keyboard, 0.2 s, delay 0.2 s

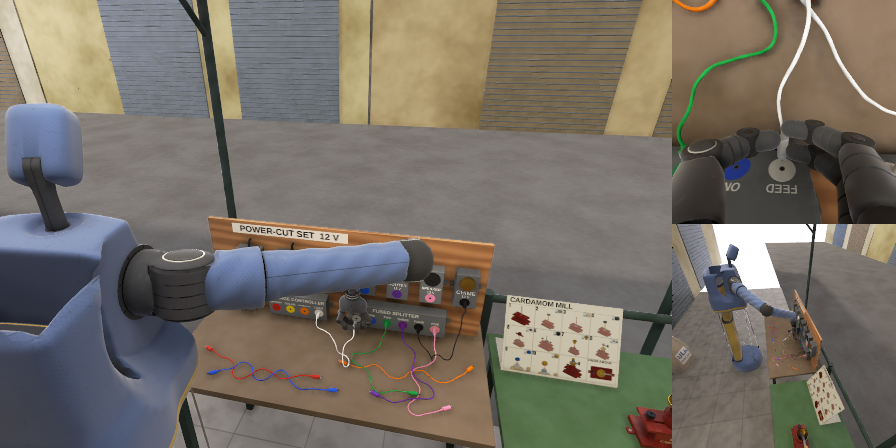R 60 1146 1304, 4 99 13, -97 0 25, 3, tips 0 -15 159, 15 6 161, -15 13 161. Base. Camera 1197, -1 46 89, 100 1 0

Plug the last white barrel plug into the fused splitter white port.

> d1 w5 x3
